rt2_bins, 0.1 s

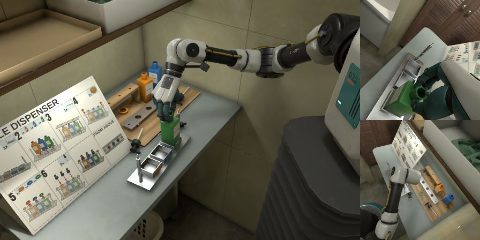R 429 -352 146, -1 2 -100, 55 83 1, 16, tips 15 33 124, 23 66 125, 6 62 125, -10 43 56, -22 42 51. Base. Camera 467 482 808, -7 -77 -63, -100 9 0

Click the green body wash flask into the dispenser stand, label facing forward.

0 128 128 127 128 128 128 252 128 128 128 128 128 128 128 128 128 128 128 128 128 128 128 128 128 128
